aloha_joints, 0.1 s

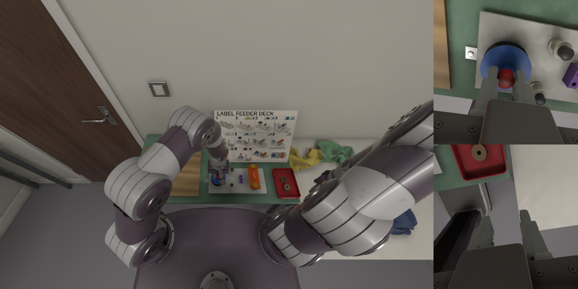R joints 53 7 29 123 0 20 -54, 223 -404 1045, 1 0 -100, 1 -100 0, 39. L joints -34 29 43 90 0 17 34, 354 -8 924, 1 0 -100, 0 -100 0, 23. Torso joints 820. Base. Head 0 55. Camera 10 -1 1685, 57 0 -82, 0 -100 0
[-0.587, 0.513, 0.757, 1.573, -0.005, 0.291, 0.588, 0.24, 0.922, 0.121, 0.505, 2.153, 0.008, 0.355, -0.937, 0.41, 0.820, 0.000, 0.000, 0.000, 0.000, 0.961]

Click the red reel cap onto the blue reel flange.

[-0.587, 0.538, 0.763, 1.558, 0.007, 0.278, 0.576, 0.00, 0.920, 0.121, 0.501, 2.151, 0.006, 0.362, -0.932, 0.41, 0.818, 0.000, 0.000, 0.000, 0.002, 0.960]
